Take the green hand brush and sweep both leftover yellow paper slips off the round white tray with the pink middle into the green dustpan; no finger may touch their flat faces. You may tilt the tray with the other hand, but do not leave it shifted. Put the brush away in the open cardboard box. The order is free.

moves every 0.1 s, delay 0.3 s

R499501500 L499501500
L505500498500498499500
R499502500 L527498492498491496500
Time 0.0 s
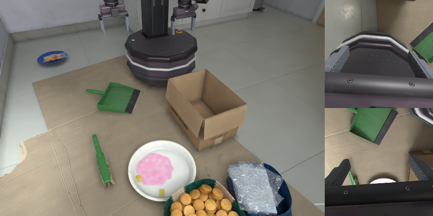C543 R441603502500600500590500543110e381522542 L528613527500600500410500457110e561584605

L561493482494481492500
L592483475490471489500
R499501500 L610469473487465487500
L609458478484466487500
L590456486485472489500
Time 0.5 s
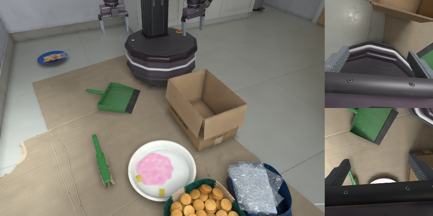C543 R441603502499600500590500543110e381522542 L553609520511599493425504434110e571583604

L558466493489481492500
L525483497494491496500
hold
L499500500500500499500
L498501500
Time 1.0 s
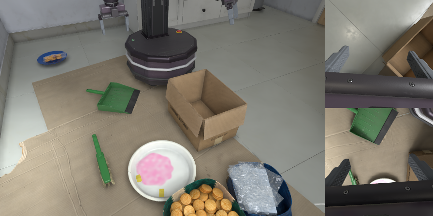C543 R441603502499600500590501543110e381522542 L593591513532593482461496408110e588577602

hold
hold
R501502500500498499500
R503503501500496499500
R504503501501493499500
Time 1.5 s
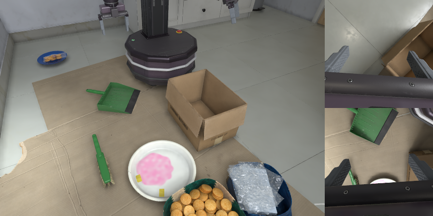C543 R441603502499600500590500543110e381522542 L593591513533593482461496408110e589577602

R505504501501491499500
R507505502501489498500e502500489
R508505503501486497500
R509505503501484497500
R510506503501482497500
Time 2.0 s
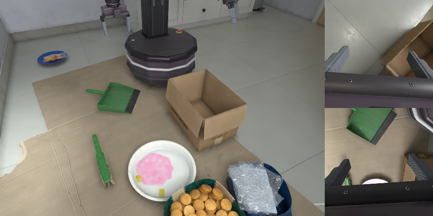C543 R444604502502600501583498555110e382522540 L593591513533593482461496408110e589576602

R511506504501480497500e504496483
R512507505501478497500e504497482
R511507505500476496500e505494483
R510507505500474496500e505493483
R510507506500472496500e506490480
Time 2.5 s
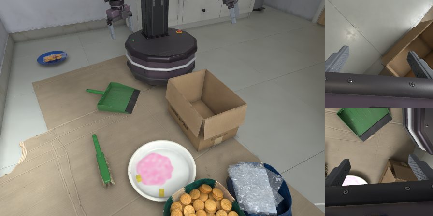C543 R451607504506600505558493581110e383522535 L593591513533593482461496408110e589577602

R509507505500471496500e506488479
R506507507500470496500e506488481
R504507507500469496500e506488482
R502507507500468496500e506486482
R499506506499467496500e506484483
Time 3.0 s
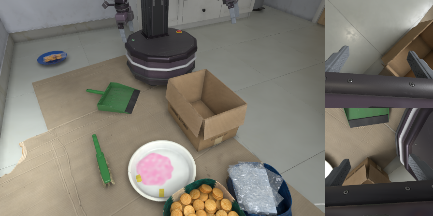C543 R456610507509599509507490599110e385519529 L593591513533593482461496408110e589576602

R497507507499467496500e506483485
R495507506500466496500e508477481
R491506505499466496500e511467476
R489506505499466495500e509468482 Le495502504
R487505503498466495500e507476489
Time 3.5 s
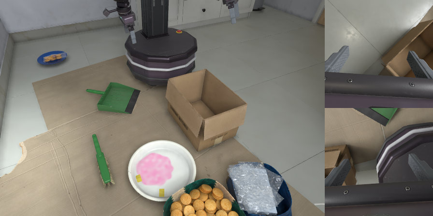C543 R457614510509599514447492584110e387514522 L593591513533593482461496408110e589577602

R483505501498466496500e504484495
R481505504498467496500e503488499
R480505502498468496500e501487501
R479503501498468496500e502485501
R477503500499469497500e502486501
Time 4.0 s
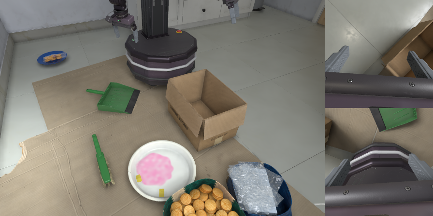C543 R451617511506599516407500536110e390501517 L593591513533593482461496408110e589577602

R475502499498470497500e501483504
R474501499498471497500e500481506
R474500498498472497500e500481507
R473500498498473497500e501483508
R473499498498474498500e501482508
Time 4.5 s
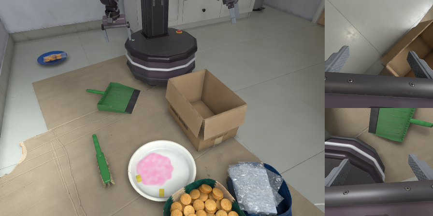C543 R438617511503599515403506478110e391492519 L593591513533593482461496408110e589576602

R473498499497476498500e501482510
R473497499497477498500e500482513
R474497499498478498500e500484513
R475497500498480499500e501484512
R477497501497481499500e501484513
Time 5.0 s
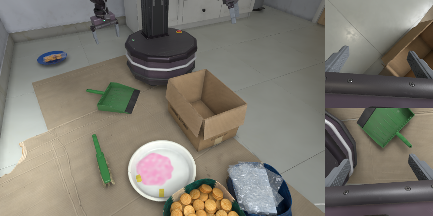C543 R424616510501599511424508435110e392483524 L593591513533593482461496408110e589576602

R478496502497482498500e501485515
R479496502498483499500e501486515
R481497502498485499500e501487514
R483498503497486499500e501488514
R483497503497487499500e501488514
